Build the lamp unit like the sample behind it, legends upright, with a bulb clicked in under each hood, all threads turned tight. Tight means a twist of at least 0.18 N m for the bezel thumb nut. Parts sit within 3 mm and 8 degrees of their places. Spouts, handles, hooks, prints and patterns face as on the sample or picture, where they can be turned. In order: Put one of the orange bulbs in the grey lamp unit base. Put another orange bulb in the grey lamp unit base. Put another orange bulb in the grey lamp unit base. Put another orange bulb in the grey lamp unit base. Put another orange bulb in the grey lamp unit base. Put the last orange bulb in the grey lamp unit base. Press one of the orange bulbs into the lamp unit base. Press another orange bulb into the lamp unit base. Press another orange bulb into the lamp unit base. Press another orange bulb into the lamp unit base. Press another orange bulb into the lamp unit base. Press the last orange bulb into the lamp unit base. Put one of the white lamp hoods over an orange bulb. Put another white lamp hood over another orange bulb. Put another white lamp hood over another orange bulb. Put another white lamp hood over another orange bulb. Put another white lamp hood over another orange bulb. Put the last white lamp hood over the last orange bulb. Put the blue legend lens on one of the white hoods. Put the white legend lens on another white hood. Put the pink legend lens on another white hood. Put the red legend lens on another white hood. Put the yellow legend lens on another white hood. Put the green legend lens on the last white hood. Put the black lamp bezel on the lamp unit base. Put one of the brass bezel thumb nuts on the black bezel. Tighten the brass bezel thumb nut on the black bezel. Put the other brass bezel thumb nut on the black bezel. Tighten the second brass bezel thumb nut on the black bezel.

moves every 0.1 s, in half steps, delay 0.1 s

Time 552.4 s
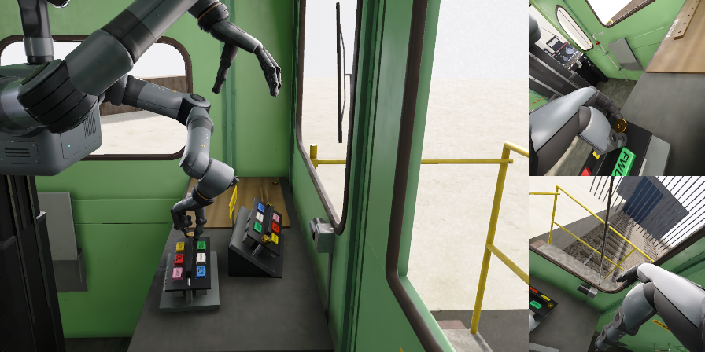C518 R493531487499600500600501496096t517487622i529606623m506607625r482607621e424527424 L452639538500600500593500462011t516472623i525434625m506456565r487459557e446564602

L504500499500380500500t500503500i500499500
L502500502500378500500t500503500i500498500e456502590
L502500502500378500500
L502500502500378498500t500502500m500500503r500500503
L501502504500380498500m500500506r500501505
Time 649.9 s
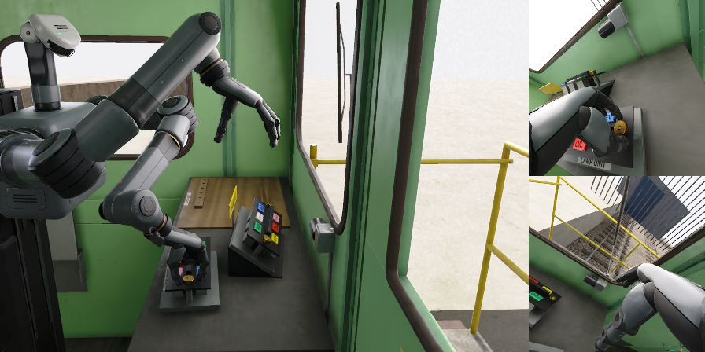C518 R493557487499600500600501496096t517487622i529606623m506607625r482607621e424554425 L460639482500600500434499425017t517478623i526431625m506456568r487460561e443561548

L496500499502458500500m500500506r500500505
Lm500500505r500500504
hold
hold
Lt500496500i499505500
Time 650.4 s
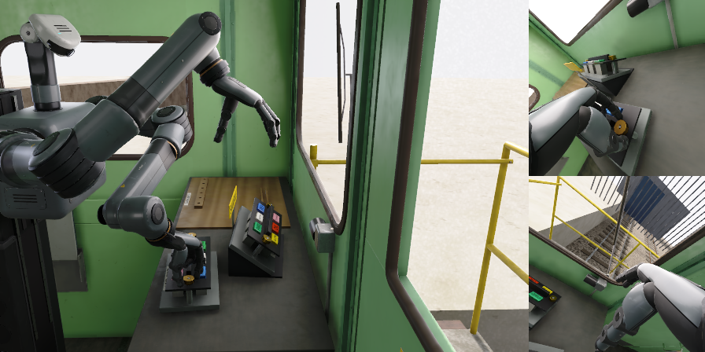C518 R493557487499600500600501496096t517487622i529606623m506607625r482607621e424554425 L459639482500600500449500414017t517477623i526431625m506456575r487460566e441564545

L500500500500504498500
L502500500500520500500t500496500
L502500502500542500500i500504499
L502500502498566500500t502484496i499516494m500500498r500499498e518464536
L502500502498586500500t503472490i498527488m500500497r500500497
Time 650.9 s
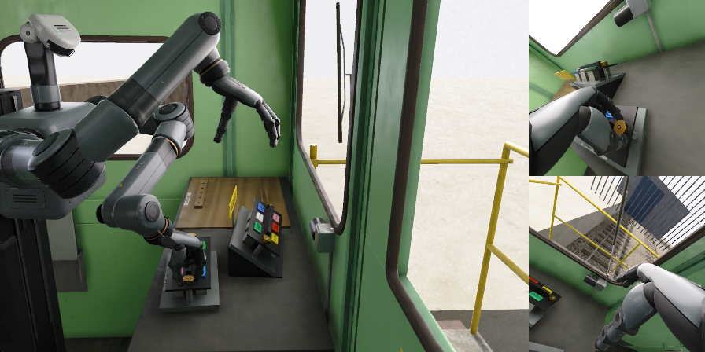C518 R493558486499600500600501496096t517487622i529606623m506607625r482607621e424554425 L460639482500600500432500427011t517474624i525435625m506456575r487460567e442562547

L502500502500594500500t504470488i498528486
L502498502500594500500t504471489i498527488m500500497r500500497
L504498501500594502500t505473491i498525489m500500497r500500497e519464570
L505498503500596502500t506476492i498524490m500500497
L502498502498596502500t507480494i499519493m500500497r500500497e514476577
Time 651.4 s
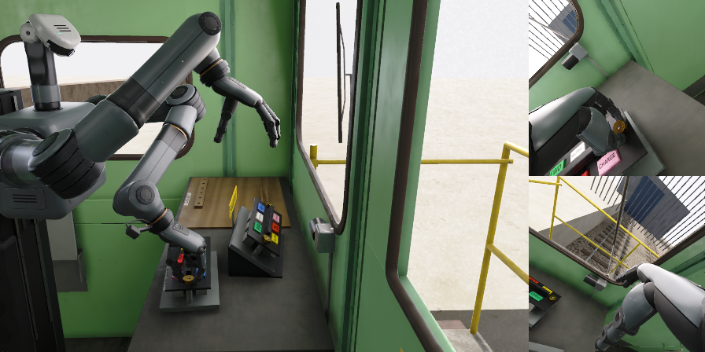C518 R493557486499600500600501496096t517487622i529606623m506607625r482607621e424554425 L460639481500600500400500505008t513471623i525438624m506456570r487460562e448552562

L502500502498590500500t506485496i499514495m500500497
L502500502498556500500t505490498i499511497m500500497r500500497
L502500502500520500500t504493499i499508498m500500497r500499497
Lt502495499i499507498m500500497r500499498
Lt501496499i499505498m500499498r500498499
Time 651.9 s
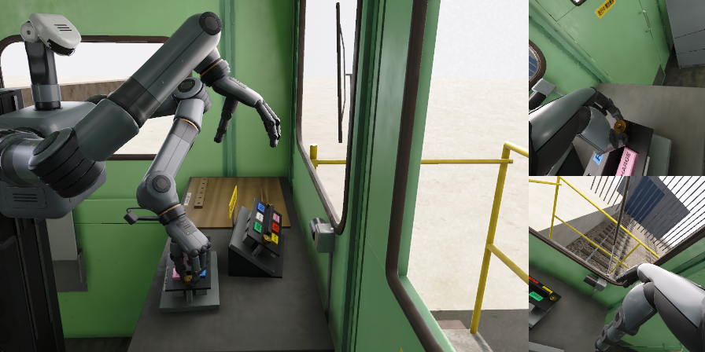C518 R493558487499600500600501496096t517487622i529606623m506607625r482607621e424553425 L460639481501600500416500555010t517473624i525436625m506456565r487459557e450549575

Lt501497499i500504499m500499500r500499500
Lt501499500i500501500m500500501r500500501
L500500502500492500500t501500500i500499500r500501500
L500500502500454500500t500501500i500499500r500501500e495500466
L498500500500416500500t499502500i500498500
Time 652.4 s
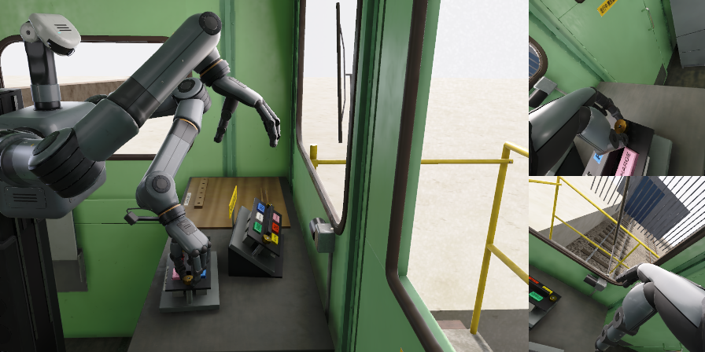C518 R493558487499600500600501496096t517487622i529606623m506607625r482607621e424554425 L461639482500600500409500542012t517474624i525435625m506456565r487459557e450549573

L496498499500396500500t499502500i500498500e488524425
L496498499500392498500t500504500i500496500
L496498499502392498500e476534417
L494500501502390500500m500500501r500500501
L494498499502390500500t501500500m500501505r500501504
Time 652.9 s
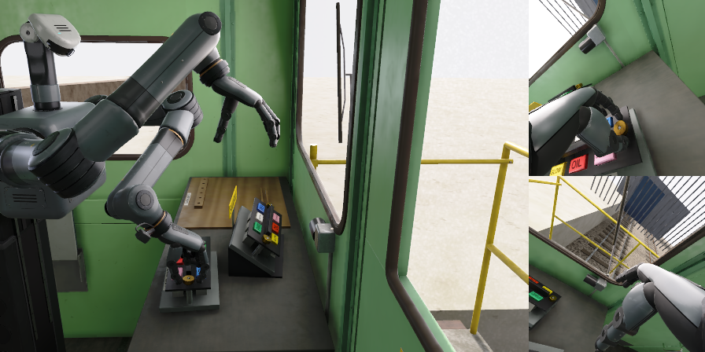C518 R493558487499600500600501496096t517487622i529606623m506607625r482607621e424554425 L460639482500600500415499448018t517478624i526431625m506456565r487459558e445558553

L496500499502398498500t500499500m500500506r500501506
L496500499502436498500m500500506r500501506
L498500500500478500500m500500505r500500505
Lm500500504
L500498502500500500500r500500502
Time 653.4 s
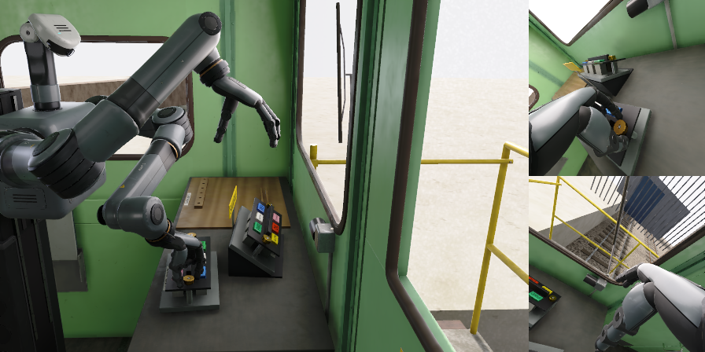C518 R493558486499600500600501496096t517487622i529606623m506607625r482607621e424554425 L459639482500600500449500414017t517477624i526430625m506457573r487460565e441564546

hold
Lt500497500i500503500r500500501
Lt500495500i500505500
L500500500500504500500t500495500
L500500500500522500500t500499500i500501500e503482508
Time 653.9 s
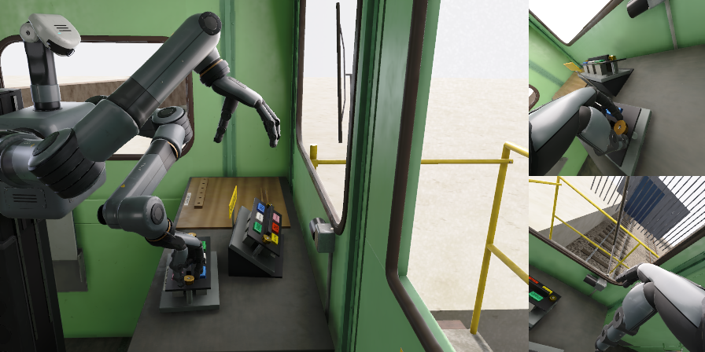C518 R493558487499600500600501496096t517487622i529606623m506607625r482607621e424554425 L459639482500600500449500414013t517475624i525434625m506456575r487460567e441564546

L500500502500542500500t501490498i499510497m500500499r500500499
L502500502500566500500t502478493i498521492m500500497r500500497
L504500501500584500500t503470488i498529486
L504500501500594500500t504472489i498526488m500500497r500500497e524458559
L505498503498596502500t505473490i498525489m500500497r500500497
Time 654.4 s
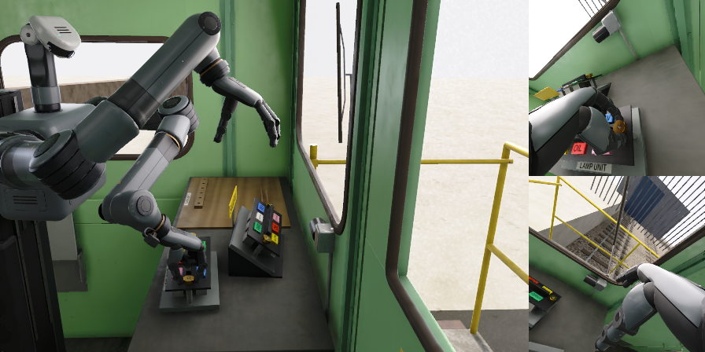C518 R493557487499600500600501496096t517487622i529606623m506607625r482607621e424554425 L460639482500600500411501454008t514471623i525437624m506456572r487460564e444559552

L505498503498596502500t507474491i498524490m500500497r500500497
L504498501500594500500t507476492i498522491m500500497r500500497e515470570
L504498501500594500500t506480494i498518493m500500497r500500497
L504500501498590502500t506484496i499514495m500500497e509482567
L502500502498558502500t505488497i499511497m500500497r500499498
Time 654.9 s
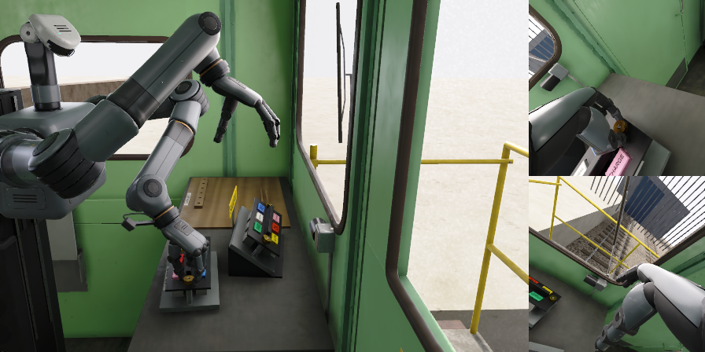C518 R493558487499600500600501496096t517487622i529606623m506607625r482607621e424554425 L460639481500600501408500539008t515472623i525437624m506456567r487460559e449550570

Lt504490498i499509498m500500497r500499498
Lt502492498i499508498
Lt501493499i499508498m500499498r500499499
Lt501495499i499505498m500499499
Lt501498500i500502500m500500501
L500500500500492500500t501500500i500499500r500501501
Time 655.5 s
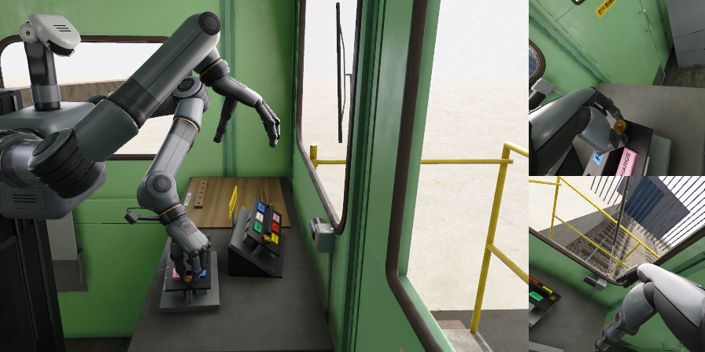C518 R493557487499600500600501496096t517487622i529606623m506607625r482607621e424554425 L460639482500600500416500554010t517473624i525436625m506455563r487458557e450548576

L500500502500454500500t500501500i500499500
L498500502500414500500t500502500i500498500e492514438
L496500499500396498500t500502500i500497500
L495498497502392498500t500504500i500496500
L496498499502390498500e477536419
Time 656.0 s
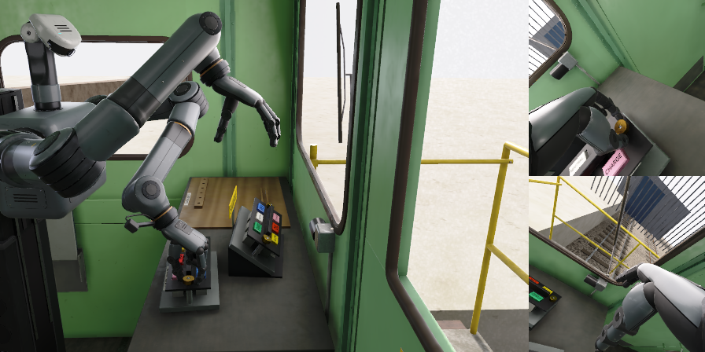C518 R493557487499600500600501496096t517487622i529606623m506607625r482607621e424554425 L460639482500600499400500496015t517476624i525433625m506456565r487459558e448554561

L496498501502390500500
L496498501502390500500t500500499m500501505r500500504
L494500499502398500500t500499500m500501507r500501506
L494500499502438500500m500501507
L498500500502478500500m500499505r500500505
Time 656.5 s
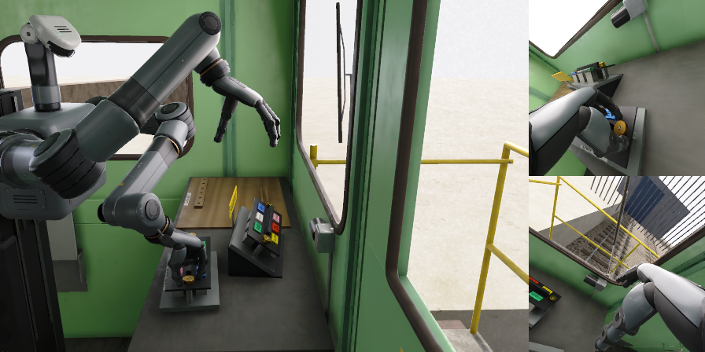C518 R493557487499600500600501496096t517487622i529606623m506607625r482607621e424554425 L459639482500600500446500416017t517477623i526430625m506457570r487460562e441565546

L500498502m500499503
Lm500499502
Lt500497500i500503500r500500501
Lt500495500i500506500m500500501
L500500498500504500500t500499500i500501500
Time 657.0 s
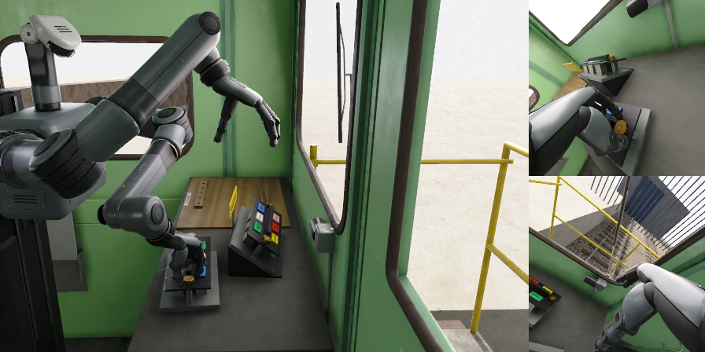C518 R493557487499600500600501496096t517487622i529606623m506607625r482607621e424554425 L459639482500600500449500414016t517477624i526431625m506456574r487460566e441565546

L500500500500520500500t501487497i499513496m500500499r500500499e503482508
L502500502498540500500t503472491i498525490m500500497r500500497
L502500502498566500500t503465486i497532485
L504498501500586500500t504465485i497532484m500500497r500500497
L505498503500594500500t507468487i498529486m500500497r500500497
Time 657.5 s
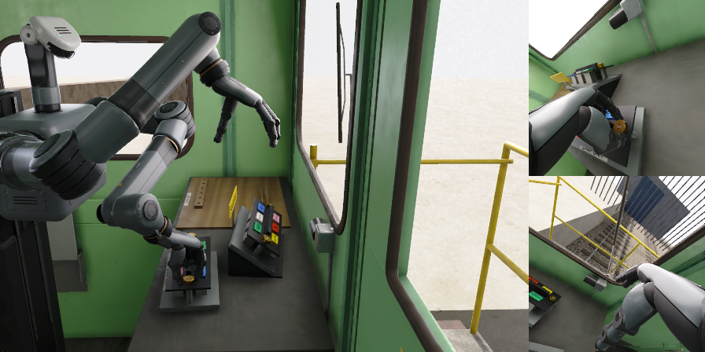C518 R493557486499600500600501496096t517487622i529606623m506607625r482607621e424554425 L460639482500600500426500432007t515471623i525437624m506456572r487460564e443560550

L503498504500594500500t509473490i498524489m500500497e523460565
L503498504500596500500t510479493i499518493m500500497r500500497
L504500501500596500500t509485496i499512496m500500497r500500497e515464570
L504500501498596502500t507489497i499509497m500500497
L504500499498590502500t505491498i500506498m500500497r500499498
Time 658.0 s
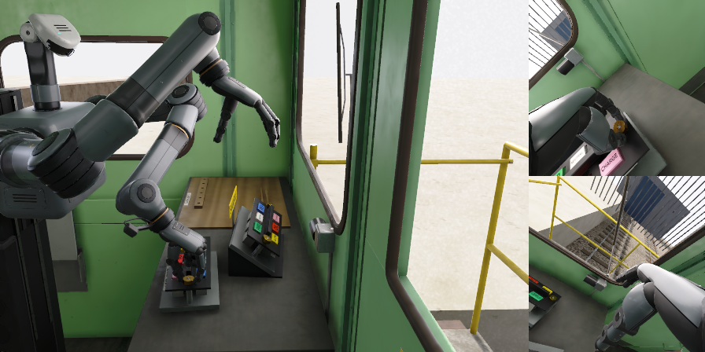C518 R493558487499600500600500496096t517487622i529606623m506607625r482607621e424554425 L460639482501600501401501514008t515472623i525437624m506456568r487460560e449551566

L502500498498558500500t502493499i499505499m500500497
Lt501492498i499507498m500499498
Lt501487497i499511497r500499499
Li499512496
Lt501490498i499509498
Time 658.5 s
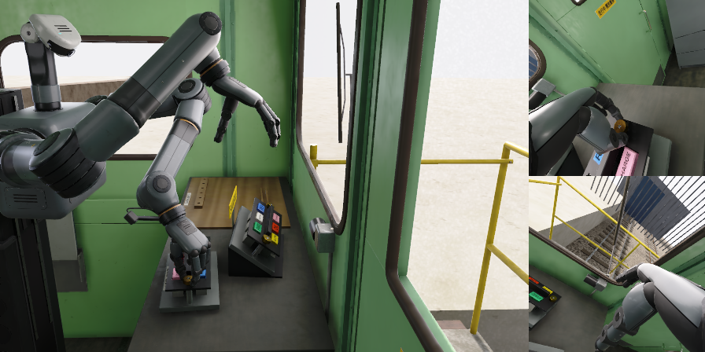C518 R493557487499600500600501496096t517487622i529606623m506607625r482607621e424554425 L460639482501600500416501554010t517472624i525436625m506455564r487459558e450550576

R500500500 Lt501497499i500503499
L500500500500492502500t501501500i500499500r500501501e499496492
R500500500 L500500502500454500500t501501500i500498500e494498464
L498500502500416500500t501502500i500498500
L496500501502396500500t500502500i500497500
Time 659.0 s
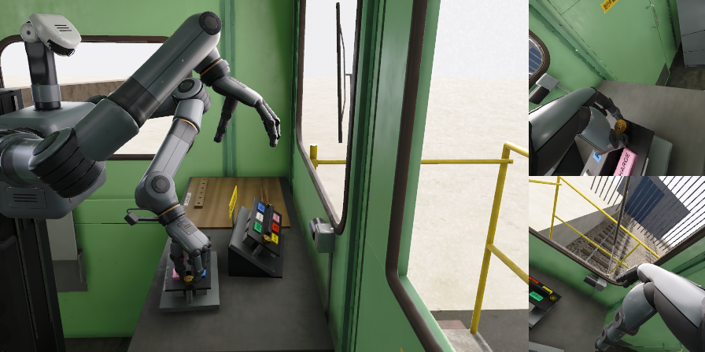C518 R493558487499600500600501496096t517487622i529606623m506607625r482607621e424554425 L461639482500600499406500534012t517474624i525435625m506455564r487459558e449551570

L496500499502390500500t500503500i500497500e482532416
L496500499502390498500t501502500
L496500501502392498500m500501502r500500501
L494500501502392500500t500501500i500499500m500501505r500501505e470542430
L494498501502398500500t499500500m500501507r500501506
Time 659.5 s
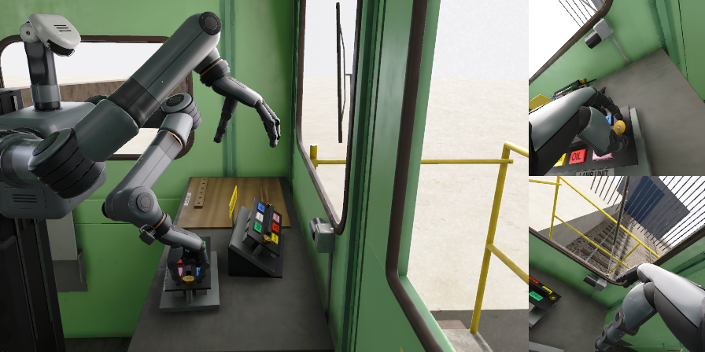C518 R493558487499600500600501496096t517487622i529606623m506607625r482607621e424554425 L460639482500600499415499448017t518477624i525431625m506455564r487459558e445559554

L496498499502436500500m500501507r500501506
L498500500502478500500m500500506r500500504
hold
hold
Lt500496500i500502500r500500501
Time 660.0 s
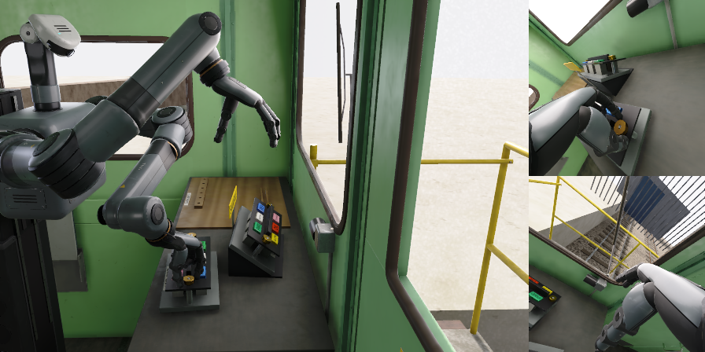C518 R493558487499600500600501496096t517487622i529606623m506607625r482607621e424554425 L459639482500600500449500414017t517477624i526431625m506456574r487460566e441564545

L500500500500504500500t500494500i500504500m500500501
L500500500500520500500
L502500500500542500500t501496499i500503499
L502500502500566500500t502482494i499516494m500500498r500499498
L503500504498586500500t503471489i498526489m500500497r500500497e524464549
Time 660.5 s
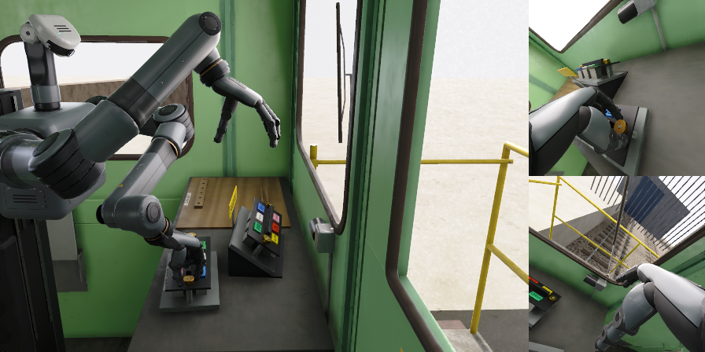C518 R493558486499600500600501496096t517487622i529606623m506607625r482607621e424554425 L459639482500600500436500423011t517474624i525434625m506456575r487460567e442563548

L505500503498594500500t504463483i497533483
L505500503500596500500t506460480i497537479m500500497r500500497e520456564
L505500503500596500500t508461481i497534481m500500497r500500497
L505498503500596502500t510465484i498531484m500500497r500500497
L505498503500596502500t511471488i498526488m500500497r500500497e514476577
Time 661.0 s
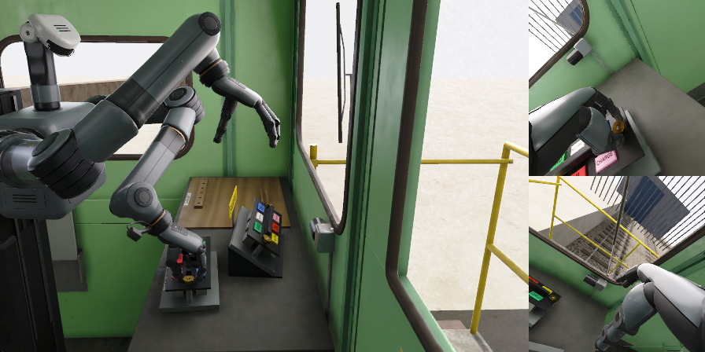C518 R493558486500600500600500496096t517487622i529606623m506607625r482607621e424554425 L460639481500600500400500505006t511469622i525438623m506456570r487460562e449552566

L505500503500590500500t511477492i498520492m500500497r500500497
L505500503498556500500t510483495i499514495m500500497
L505500503498522502500t508487497i499511497m500500497r500499498
Lt505491498i499508498m500500497r500499498
Lt503492498i499507498
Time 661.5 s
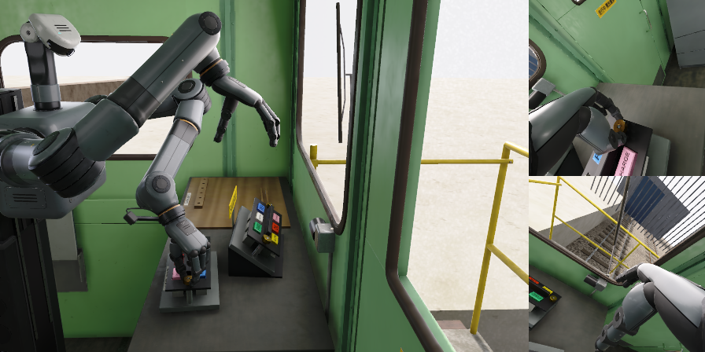C518 R493557487499600500600500496096t517487622i529606623m506607625r482607621e424554425 L460639482500600500416500555008t516471623i525436624m506456566r487460558e450550576

L502500500500498500500t502494498i499505498r500499499
Lt501497499i500502499m500500501r500500501
L502500500500490500500t499500500i500499500
L500500502500454500500t500501500e497504468
L498500500500416500500t500501500i500498500e492512438
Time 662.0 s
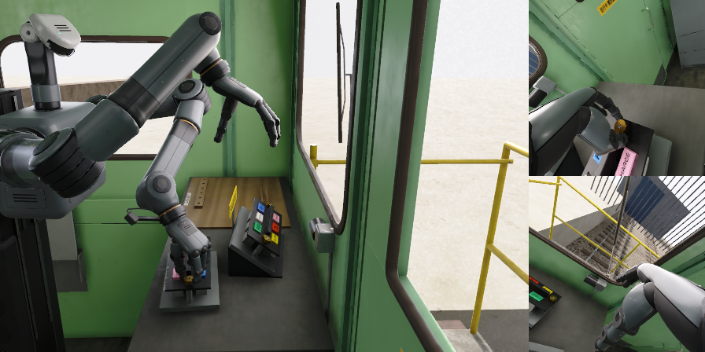C518 R493557487499600500600501496096t517487622i529606623m506607625r482607621e424553425 L461639482499600500409500542011t517474623i525435624m506456565r487459558e450550574

L496500499502396498500t500502500i500497500
R499500496 L494500499502392498500t500502500e480528414
L494498499502392498500i500499500
L496498499502390498500t501501500
L496500501500390500500t501502500i500500501m500500504r500501503e473548431
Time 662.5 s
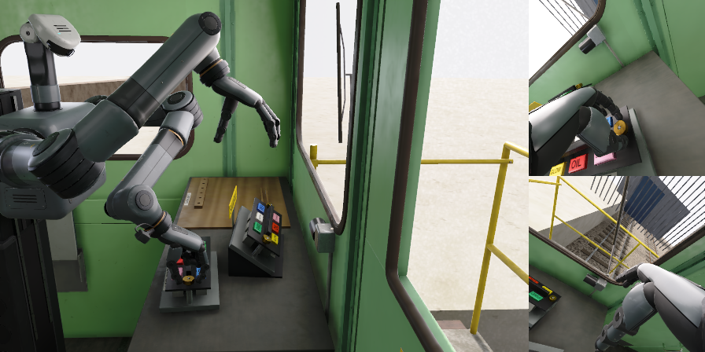C518 R493558486499600500600501496096t517487622i529606623m506607625r482607621e424554425 L460639482500600500410500457015t516476623i525432624m506456565r487459558e446556557

L494500501500398500500i500499500m500500505r500501505
R500500502 L496500499502436500500t500501500i500499500m500500505
Li500499500m500500504r500500504
Lm500500504r500500503
Lt500499500r500500503
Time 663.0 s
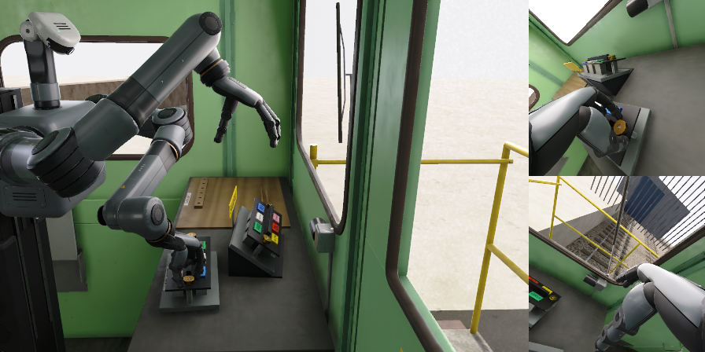C518 R493558487499600500600501496096t517487622i529606623m506607625r482607621e424553424 L459639482500600500449500414017t517478623i526431625m506456572r487460564e441565545

Lt500497500i500502500m500500503r500500503
Lt500495500i500504500
L500500500500504500500r500500501
L500500500500520500500t500496500i500503500
L500500502500540500500t500496499i500504499m500500499r500500499
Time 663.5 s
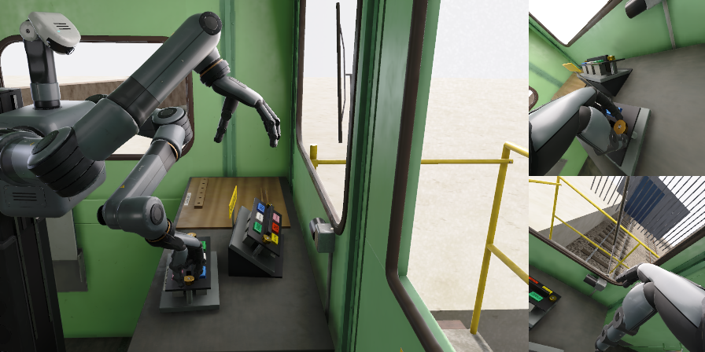C518 R493558487499600500600501496096t517487622i529606623m506607625r482607621e424553424 L459639482500600500444500417012t517474623i525434625m506456575r487460567e441564546

L503500504500566500500t502479493i498521492m500500497r500500498
L503500504500586500500t504463484i497535482r500500497e524462551
L502500502498594500500t505460481i497536479m500500497r500500497
L504498501500596502500t506461482i497535480m500500497r500500497
L503498504500596502500t509465485i497532483m500500497r500500497e519460570
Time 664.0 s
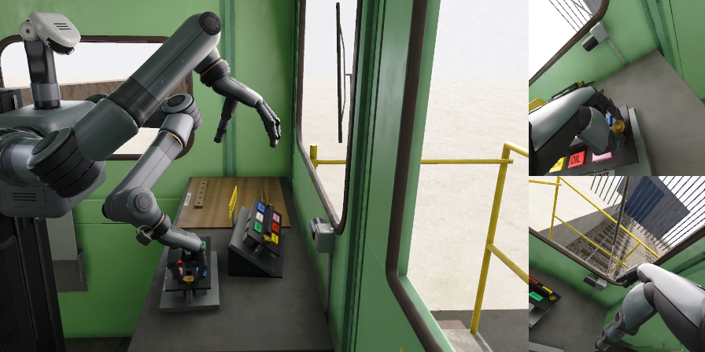C518 R493558486499600500600501496096t517487622i529606623m506607625r482607621e424553424 L460640481500600500402500479006t511470622i525438623m506456571r487460563e447556559

L503498504500596500500t511470488i498527487m500500497r500500497
L503498504498596500500t511476492i498521491m500500497r500500497
L505498503498590502500t511483495i499515495m500500497r500500497e509480569
L503500504498556502500t509487497i499511497m500500497
L502500502500520500500t506491498i499508498m500500497r500499498
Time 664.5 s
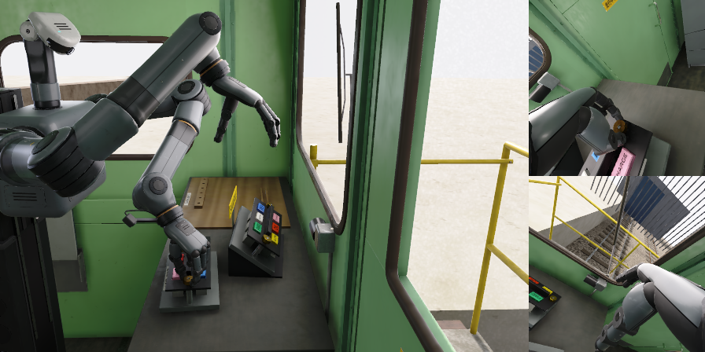C518 R493557487499600500600501496096t517487622i529606623m506607625r482607621e424553424 L460639482500600500415500553008t517471623i525436625m506456567r487460559e450550575

Lt502494499i499507498m500500497
Lt501495499i499505498m500499498
Li499506498m500499500r500498499
Lt502490498i499509498m500499500
Lt501495499i499505499r500499500
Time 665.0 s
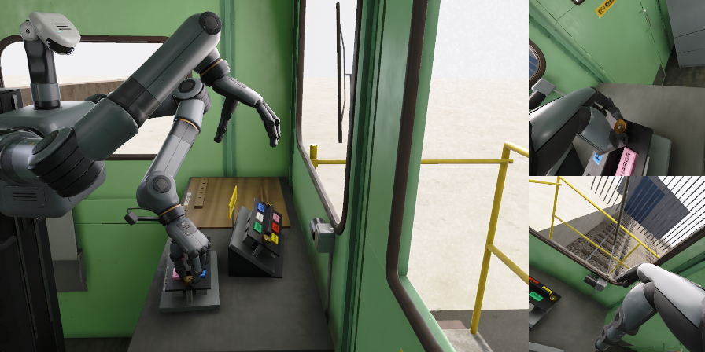C518 R493557487499600500600501496096t517487622i529606623m506607625r482607621e424553424 L460639482500600500416500554010t517473623i525436624m506455564r487458557e450549576

Lt500501500i500501500m500501500r500501501
L500500500500476500500i500499500m500501500
L498500502500434500500t500502500i500498500e494510452
L496500501500402500500t500502500i500497500
L496500501500392498500t500503500i500497500
L496500501502390498500e481538422
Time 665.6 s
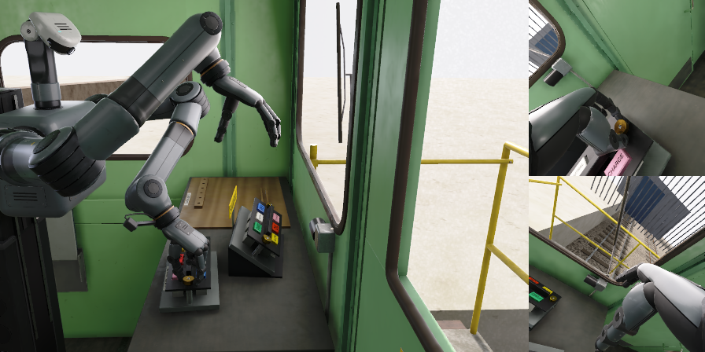C518 R493557487499600500600501496096t517487622i529606623m506607625r482607621e424553425 L460639482499600499400499505014t517476624i525433625m506456564r487458558e449554564

L496498501502392500500
L496498499502392500500i500499500m500500502r500501501e469538424
L496500499502390498500i500499500m500500506r500501505
L496498499502416498500i500499500m500501507r500501506
L496500501502458500500i500499500m500500506r500501506
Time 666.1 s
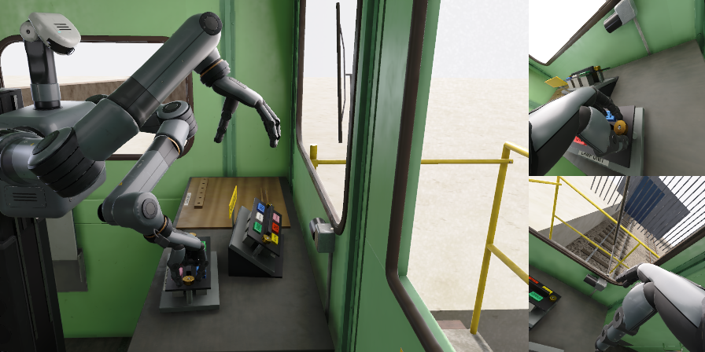C518 R493558487499600500600501496096t517487622i529606623m506607625r482607621e424553425 L460639482500600500441500420016t517477623i525431625m506456568r487460561e442565546

Lm500500505r500500504
Lr500500503
L500498500m500500503
Lt500495500i500505500
hold
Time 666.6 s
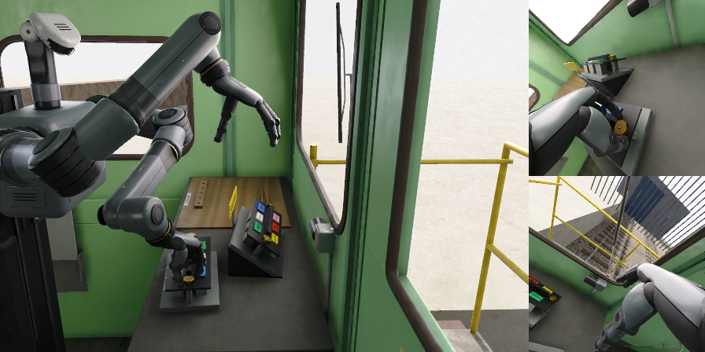C518 R493557487499600500600501496096t517487622i529606623m506607625r482607621e424553425 L459639482500600500449500414017t517477623i526431625m506457574r487460566e441565546

L500500500500512500500
L502500500498530500500t500496499i500504499
L502500502498554500500t501485496i499515495m500500498r500500498
L503500504500578500500t503474491i498526489m500500497r500500497e521462541
L504500501500590500500t504470489i498528487
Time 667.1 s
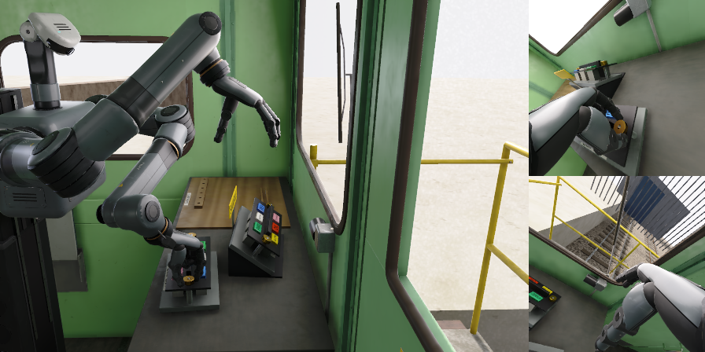C518 R493557487499600500600501496096t517487622i529606623m506607625r482607621e424553424 L459639482500600500431500427010t517473623i525436625m506457575r487460566e443563549

L504500501500594500500i498528487m500500497r500500497
L502498502500596502500t506472490i498525489m500500497r500500497e523464569
L502500502500596502500t506476492i498522491m500500497
L502500502498596500500t506480494i498518493m500500497r500500497e513466571
L502500502498596500500t506485496i499513495m500500497
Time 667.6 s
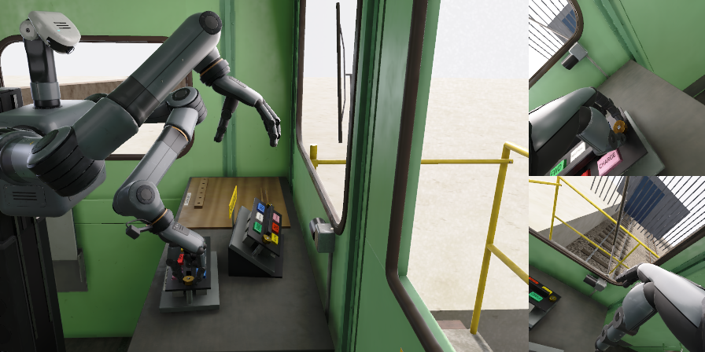C518 R493557487500600500600500496096t517487622i529606623m506607625r482607621e424553424 L460639481500600501400500505007t514471623i525438624m506457570r487460561e449553565

L502500502500576502500t505489498i499510497m500500497r500500497
L502500502500538502500t504492498i499507498m500500497
Lt503494499m500500497r500499498
Li499507498m500499498
Lt501491498i499509497
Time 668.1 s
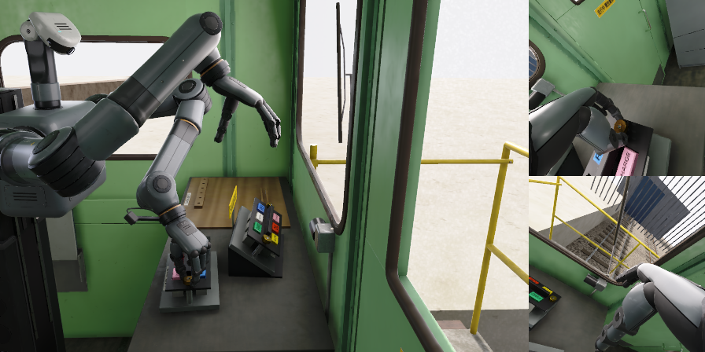C518 R493558487499600500600501496096t517487622i529606623m506607625r482607621e424553424 L460639482500600500416500554009t517472623i525436625m506456565r487460558e450550576

Lt502489497i499511497m500499499r500499499
Lt501491498i499509498
Lt501497499i500503499
L500500500500492500500t500501500i500499500m500501501r500501501
L500500502500454500500t500502500i500498500e497508468
L498500502500416500500t500502500i500498500
